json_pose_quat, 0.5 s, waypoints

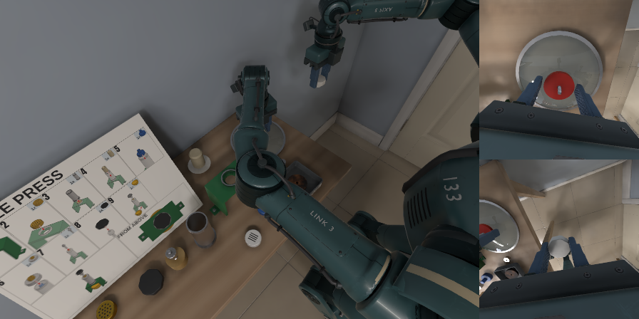R 511 -208 917, -1 0 -100, -10 -99 0, 37. L 570 8 820, 0 -1 -100, -30 -96 1, 63. Base. Camera 200 394 1446, 44 -36 -82, -71 -70 -8
{"right": {"position": [0.511, -0.208, 0.917], "rotation": [0.000, -0.999, 0.051, 0.003], "gripper": 0.037}, "left": {"position": [0.570, 0.008, 0.820], "rotation": [0.003, 0.989, -0.150, 0.003], "gripper": 0.063}, "base": [0.000, 0.000, 0.000]}

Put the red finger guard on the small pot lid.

{"right": {"gripper": 0.000}, "left": {"position": [0.570, 0.008, 0.831], "gripper": 0.066}}
